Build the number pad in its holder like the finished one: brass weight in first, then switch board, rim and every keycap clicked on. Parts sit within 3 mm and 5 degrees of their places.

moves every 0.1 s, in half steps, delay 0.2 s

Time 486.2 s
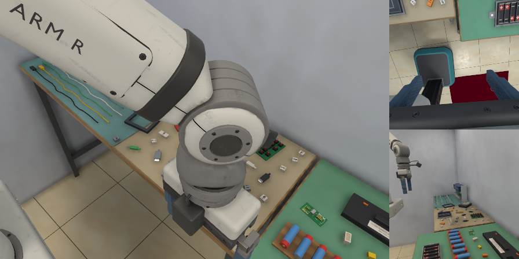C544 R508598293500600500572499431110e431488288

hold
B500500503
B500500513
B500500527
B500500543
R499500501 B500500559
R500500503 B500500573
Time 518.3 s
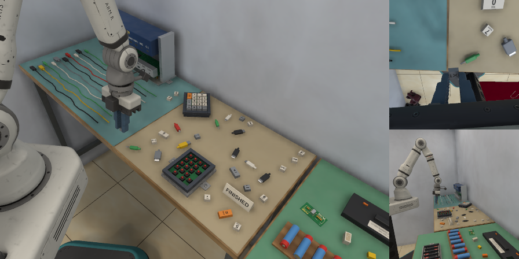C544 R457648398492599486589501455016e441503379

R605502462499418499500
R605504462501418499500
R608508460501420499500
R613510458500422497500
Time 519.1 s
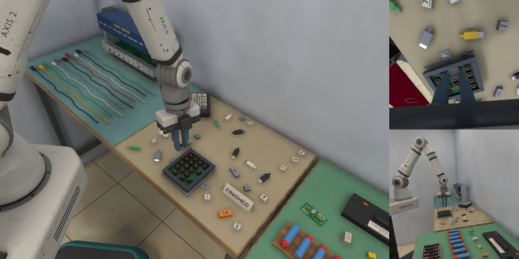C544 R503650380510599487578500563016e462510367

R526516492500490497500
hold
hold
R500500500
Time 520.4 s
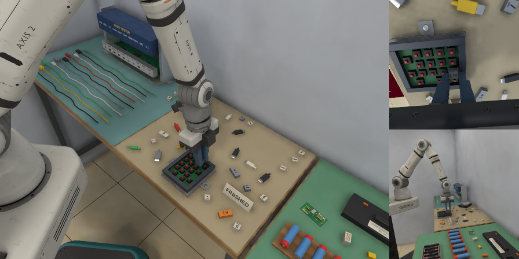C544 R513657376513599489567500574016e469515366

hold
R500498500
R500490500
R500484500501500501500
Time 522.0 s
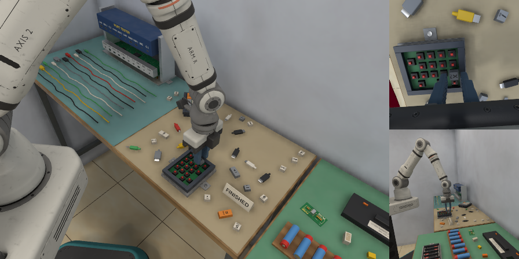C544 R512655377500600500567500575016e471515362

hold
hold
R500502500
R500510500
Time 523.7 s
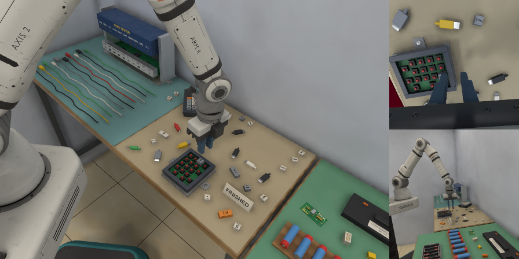C544 R518650389497600504581500559022e470515365

R558506600517580506500
R562512596520580503500
R568516593520580500500
R570518590518578496500
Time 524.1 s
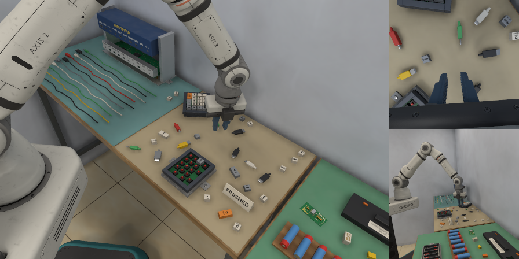C544 R532651413500598520600500497022e476524372

R573522590517572495500
R573524585514562495500
R561518566510544496500
R542512543506524494500
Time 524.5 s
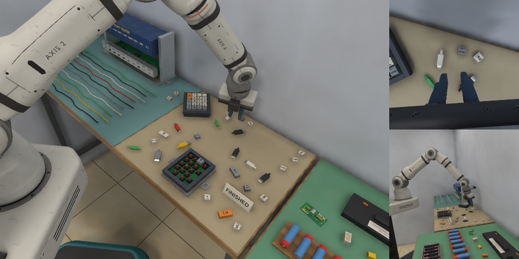C544 R547656431514595526587501450022e480535380

R519506520503510497500
R506502506
hold
hold
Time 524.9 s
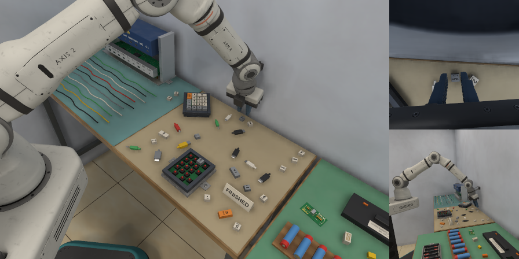C544 R551657435518595527583500444022e481540383

R501514499
R503528500
R501532501
R501524501
R499514499
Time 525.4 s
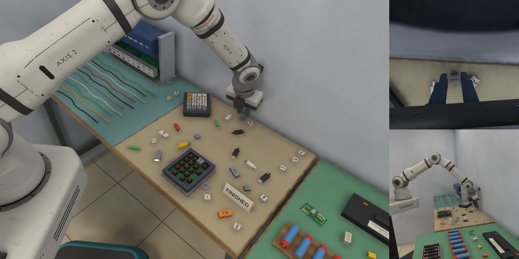C544 R552662435518595527583501444022e483543384

hold
R500500500
R500500500500500500491
R500500500
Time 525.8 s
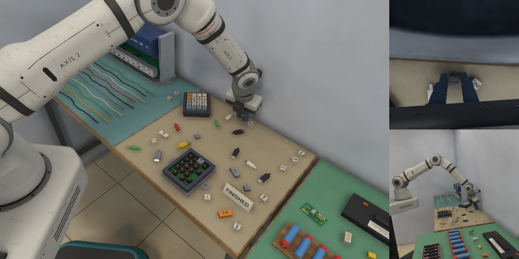C544 R552663435518595527583500444022e483544384

hold
hold
R500500500500500500496
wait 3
R499478499500502500500
R497456497500510500500
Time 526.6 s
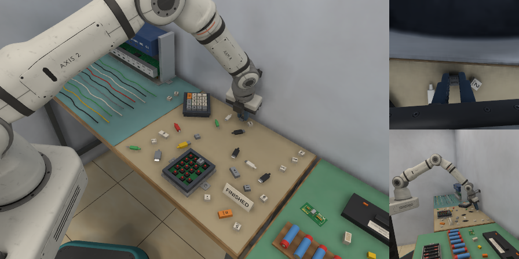C544 R552664435518595527583500444015e483545384

R488440487500534500500
R478438474500558500500
R471448467499568499500
R465466461497570500500
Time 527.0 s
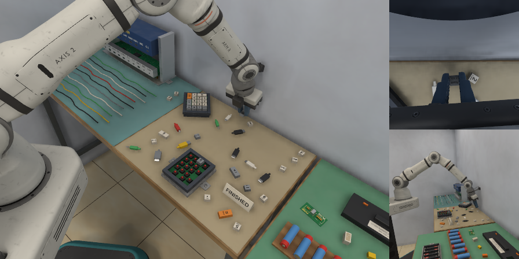C544 R549652432524595522567501426015e478534383

R464484460499572501500
R464492460500572500500
R464496460500572500500
R465498458500576500500
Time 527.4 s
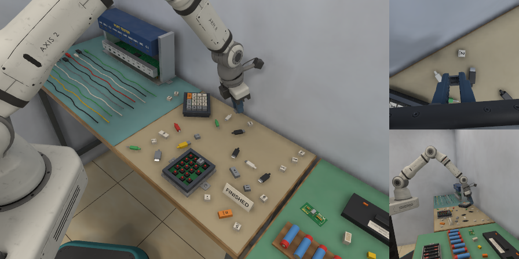C544 R542648425531595509528500404015e470525383

R467500460500578500500
R465500461500578500500
R465500461499578501500
R465500461499578501500
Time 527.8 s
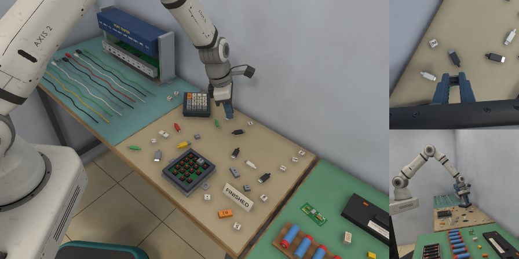C544 R535647417532595492473500404015e467523384

R467500463500578500500
R467500463500578500500
R465500461500576500500
R465502461500576500500
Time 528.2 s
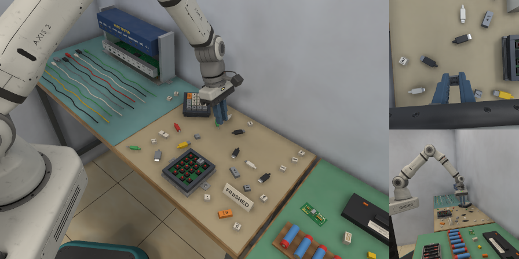C544 R527647408522595476425500434015e466523384

R464502460499576501500
R464504457499578501500
R463506455500578500500
R460506455500576500500
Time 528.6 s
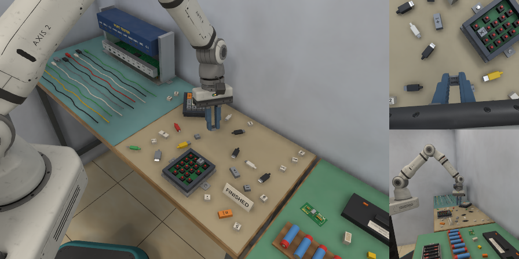C544 R520648400505595468401500486015e468523382

R456508451500576500500
R454514447500576500500
R457518450500564500500
R465520461499544501500
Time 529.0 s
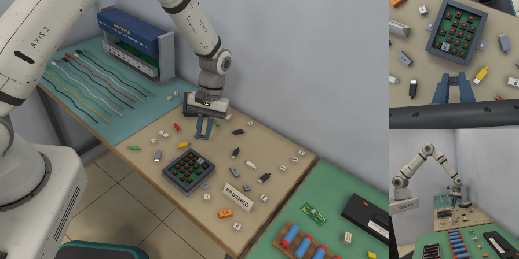C544 R510650390487595471409500542015e470521376

R478516477499526501500
R490508490
R497502497
hold
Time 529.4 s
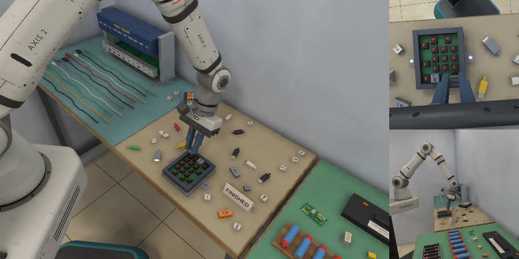C544 R504654383478594476426500567015e472521373

hold
R500508500
R499516499501502499500
R500516497
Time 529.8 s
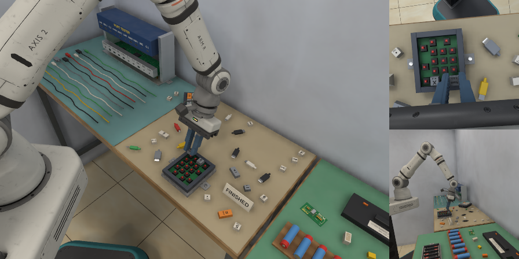C544 R504654382478594476426500567015e472521373

R500512497500500500500
R499508499
R500506500500500500510
R499506499500500500507
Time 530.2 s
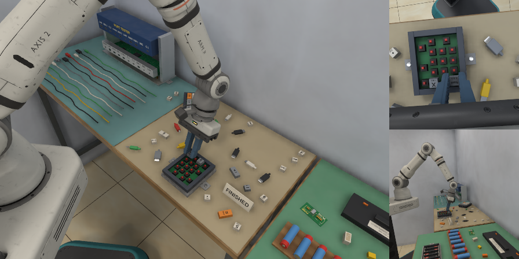C544 R504657382478595476426500567015e473522373

hold
hold
R500496500
R500488500
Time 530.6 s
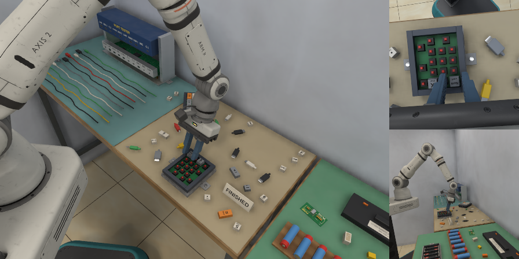C544 R504658382479595476426500567025e474523373

R500482500501500499500
R501486501509500492500
R503496503517500486500
R503500503522500482500
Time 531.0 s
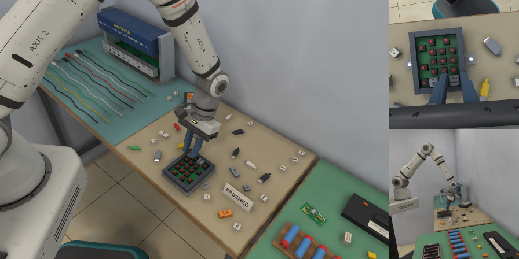C544 R504655382481596479426500567022e472520372

R504502504522500479500
R504502504522500479500
R503502503522500482500
R501502501513500490500
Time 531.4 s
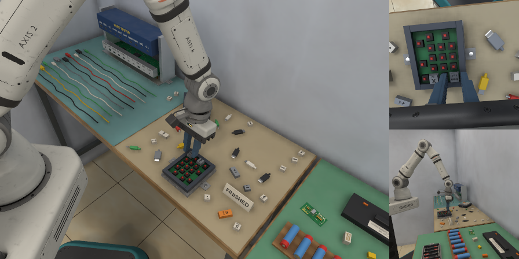C544 R505655383497600496426500567022e468515368

R501500501504500496500
hold
hold
R499500499500500500478
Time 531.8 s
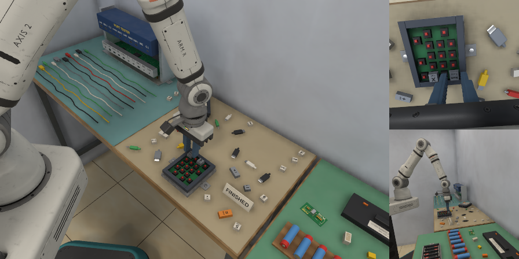C544 R505656383500600500426500567022e468513366

hold
R500500500
hold
hold
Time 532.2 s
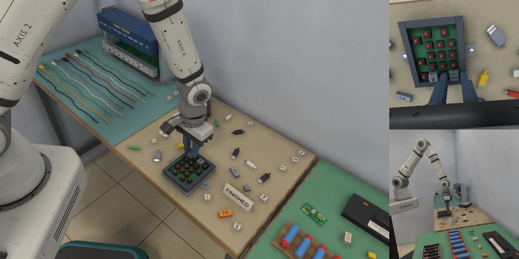C544 R505656383500600500426500567008e468513366

hold
hold
R500506500
R500514500
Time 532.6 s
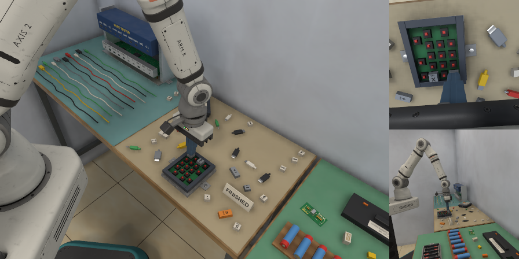C544 R505656383500600500426500567000e468514366

R500518500
R500522500
hold
R500522500
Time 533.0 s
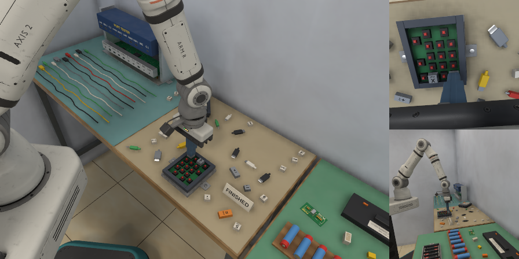C544 R505657383501600500426500567000e469514367

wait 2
R500510500
R500496500499500501528
R500482506500496500500
R503468514500488500500
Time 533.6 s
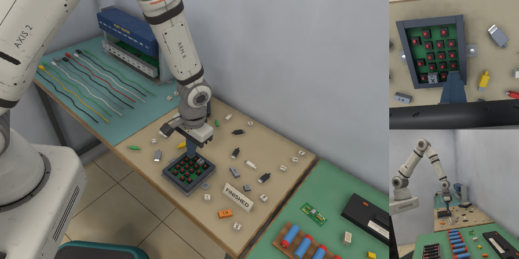C544 R505657383500600500426500567000e468514366

R505470531500466500500
R510482548500444500500
R510494554500432500500
R509500550500430500500
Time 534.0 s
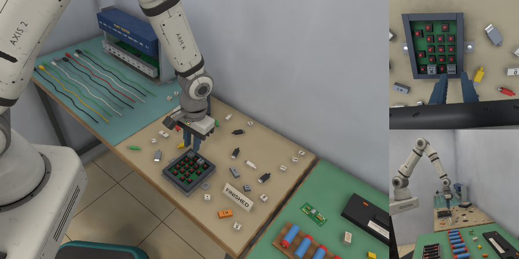C544 R506652388500600500415500553028e465512368

R508506545501430501500
R510512545501430501500
R509518547501428499500
R509522547501432499500
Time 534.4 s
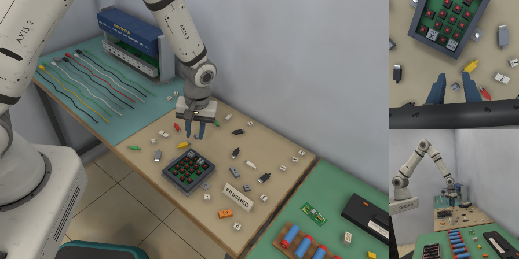C544 R508652399500600500400500503028e466516374

R506524541500450500500
R505522531500470500500
R504514518500486500500
hold
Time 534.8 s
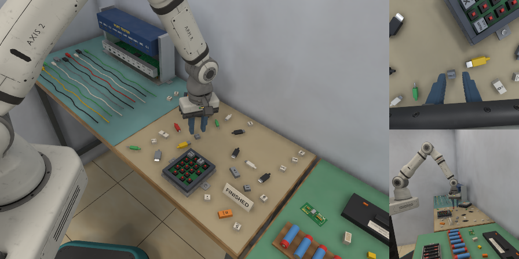C544 R510657408500600500408500461028e468521380

hold
hold
hold
R500512500
R500526500
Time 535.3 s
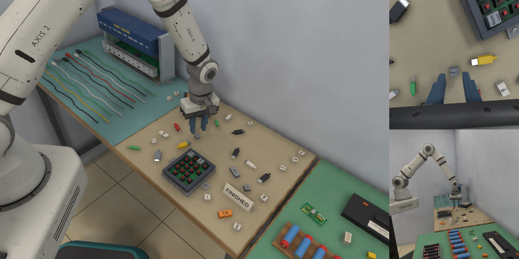C544 R510658410500600500409500458028e468522381

R500530500
R499522499
R499514499
hold
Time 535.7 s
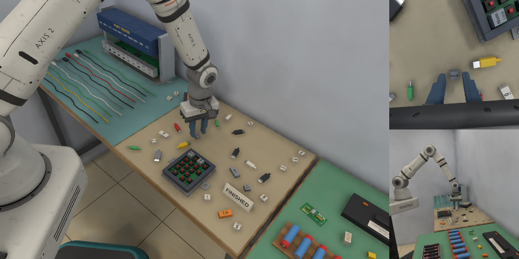C544 R510663410500600500409500458028e470525382

hold
R500498500500500500485
hold
R500500500
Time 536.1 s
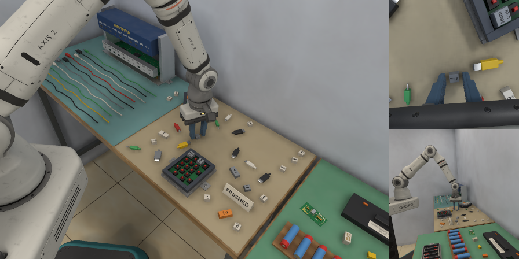C544 R510664410500600500409500458028e471526383

hold
hold
R500500500500500500495
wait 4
R500482500
R500462497500498500500
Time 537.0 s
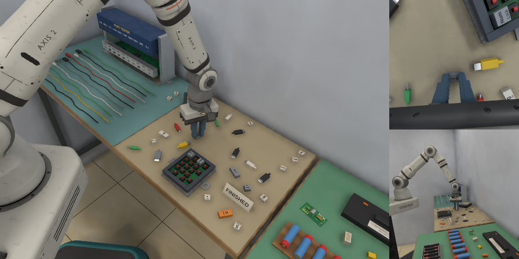C544 R510664410500600500409500458015e471526383

R499440482501488499500
R497432459501476501500
R496448429501466501500
R497474408500462500500
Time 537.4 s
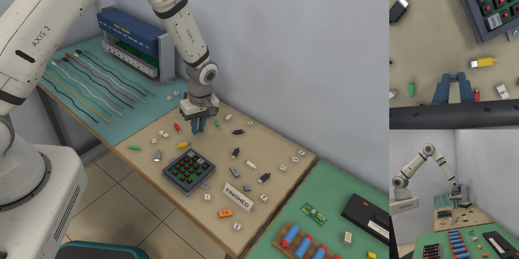C544 R510655407501600500412501452015e466517377

R498500402500464500500
R496516409499468501500
R497522433497480500500
R497520459499490499500
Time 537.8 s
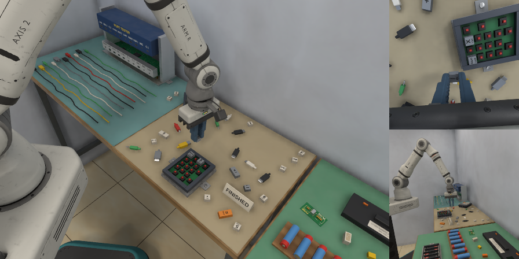C544 R509651386500600501430500429015e466512365

R499512482
hold
R500500500
hold
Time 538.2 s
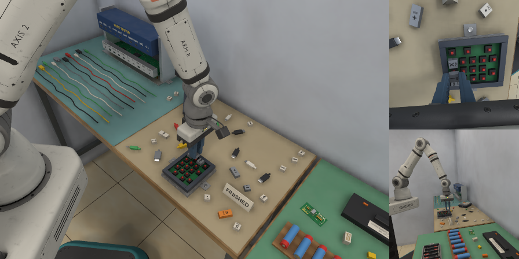C544 R508654380500600500433500426015e468513363

R500502500
R501508499
R501512499500498500500
R500514500
R500512500
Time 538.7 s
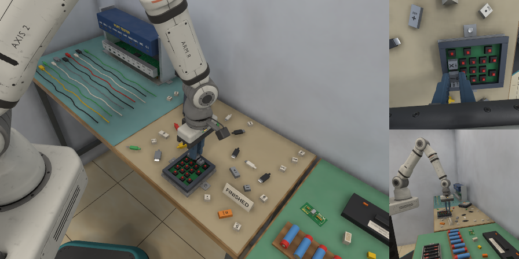C544 R508655380500600500433500425015e469514364

R500508500
R500504500500500500510
R500502500500500500507
hold
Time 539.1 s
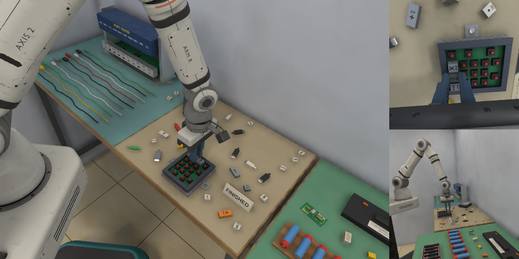C544 R508657380500600500434500425015e470515364

hold
R500498500
R500492500
R500486500500500500478
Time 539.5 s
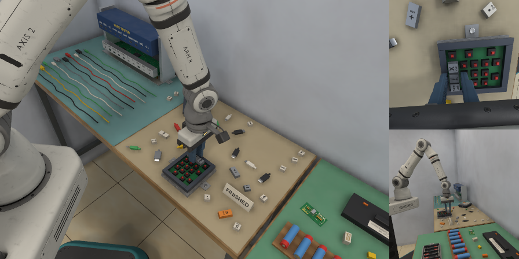C544 R508657380500600500434500425022e471515364

hold
R500496500
hold
R500500500
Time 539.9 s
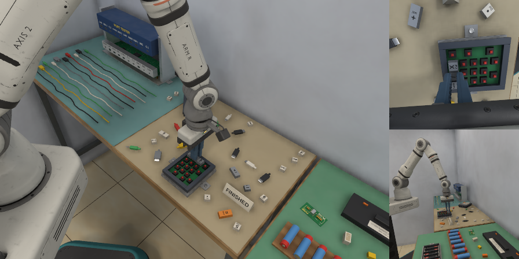C544 R508656380500600500434500425000e469514364

R500506500
R500512500
R500518500
R500520500
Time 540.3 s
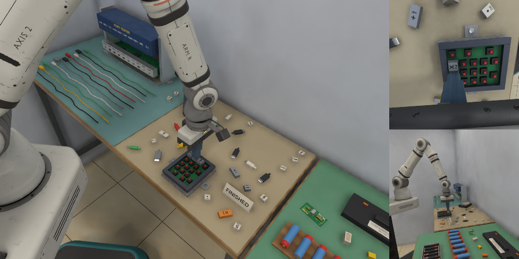C544 R508656380500600500434500425000e470515364

R500522500
hold
hold
R499510499
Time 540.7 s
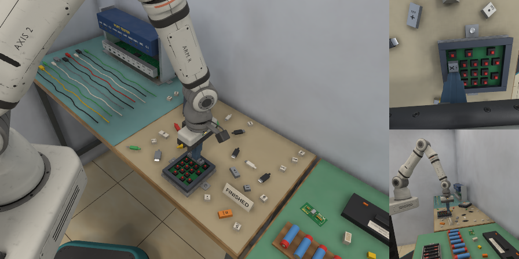C544 R508657380501600500434501425000e471515364

R501496499499500501528
R508478500499498501500
R523460503499492499500
R561462511497476494500
R599474519496460493500
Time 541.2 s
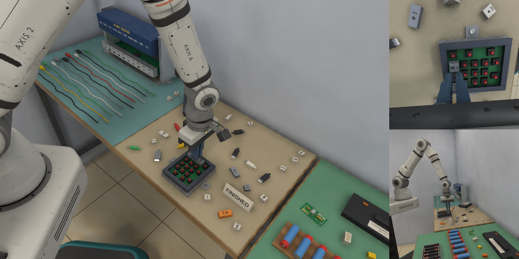C544 R511653380500600500436500424019e468513363

R618488522496446490500
R624496522495436486500
R625500524496430484500
R627500525497426483500
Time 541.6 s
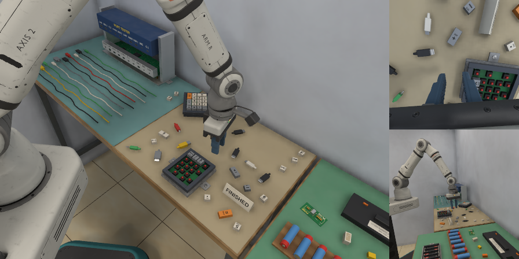C544 R534649384508600498468500405028e474519364

R627502522500424483500
R627504522505424482500
R628508524506426483500
R625514524506430483500
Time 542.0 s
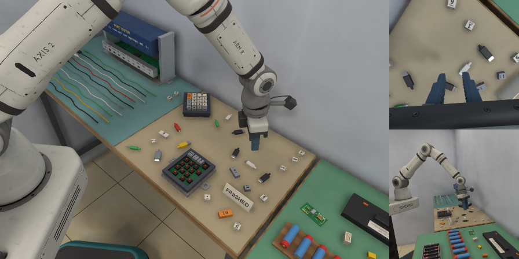C544 R558649388518598503517500401028e484530364

R620520523507438485500
R613526522509450489500
R587530516507466493500
R558528511504480496500
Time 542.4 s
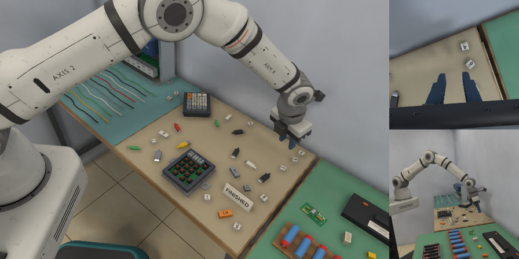C544 R584652393523596518561500421028e496550362

R527514508
R508504503
hold
hold
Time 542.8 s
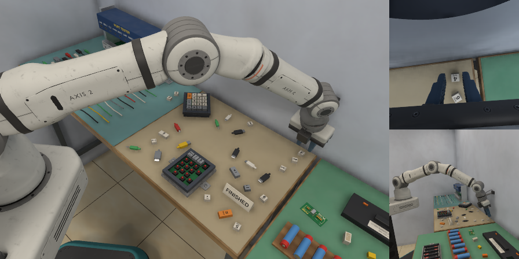C544 R595657395522595523571500429028e500562361

R500514500
R500528500
R500532500
R499526499
